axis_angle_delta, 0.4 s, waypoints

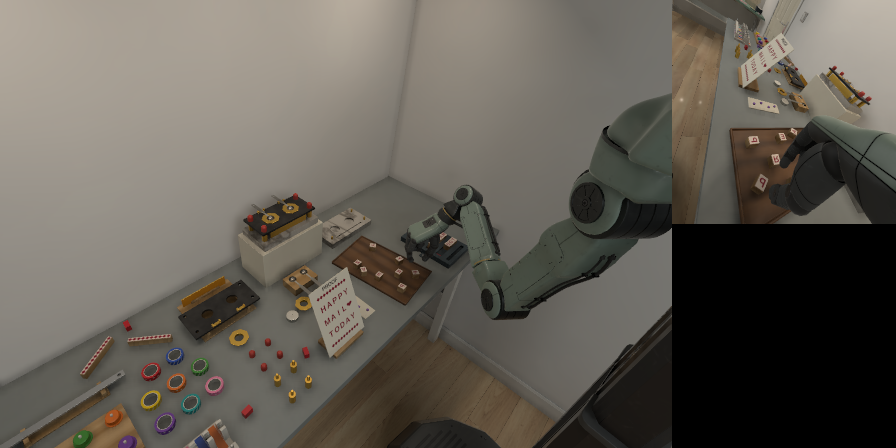R 505 -142 91, 0 0 -100, 53 85 0, 16, tips 19 32 149, 21 80 150, 8 52 89, -13 49 79. Base. Camera 3 678 931, 59 -52 -62, -62 -78 5

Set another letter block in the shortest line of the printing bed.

position: -0.7 0.5 -5.7; rotation: 0.57 0.82 0.04 0.1; gripper: 1.5; thumb: 0.0 0.0 0.0; index: 0.0 0.0 0.0; middle: 0.0 0.0 0.0; ring: 0.0 0.0 0.0
